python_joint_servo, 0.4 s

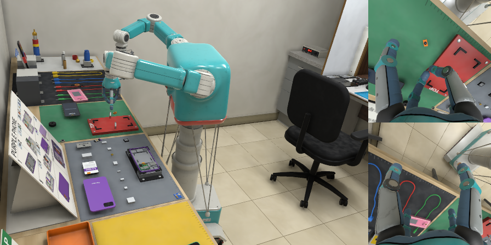R joints 88 89 -82 125 100 -79 -36, 379 -340 102, 0 0 -100, 0 100 0, 126, tips 0 -73 123, 72 0 123, 0 72 123, -72 0 123. L joints 105 31 -88 97 -78 76 -92, 419 19 86, 1 -1 -100, -100 -6 -1, 3, tips 0 7 123, 77 0 121, 0 -9 123, -77 0 121. Torso joints 335. Base. Camera 366 1455 740, -19 -87 -46, -98 16 11
right.servo_j([1.542, 1.560, -1.425, 2.186, 1.750, -1.382, -0.634])
right.gripper.move(0.126)
right.move_thumb(0.000, -0.073, 0.123)
right.move_index(0.072, 0.000, 0.123)
right.move_middle(0.000, 0.072, 0.123)
right.move_ring(-0.072, 0.000, 0.123)
left.servo_j([1.834, 0.549, -1.536, 1.699, -1.361, 1.322, -1.604])
left.gripper.move(0.003)
left.move_thumb(0.000, 0.007, 0.123)
left.move_index(0.077, 0.000, 0.121)
left.move_middle(0.000, -0.009, 0.123)
left.move_ring(-0.077, 0.000, 0.121)
torso.move(0.335)
base.move(0.000, 0.000, 0.000)

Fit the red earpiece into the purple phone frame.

right.servo_j([1.543, 1.560, -1.425, 2.187, 1.750, -1.383, -0.633])
left.servo_j([1.801, 0.923, -1.584, 2.083, -1.396, 1.272, -1.538])
left.gripper.move(0.000)
left.move_thumb(0.000, 0.000, 0.119)
left.move_middle(0.000, 0.003, 0.116)
base.move(0.000, 0.000, 0.001)
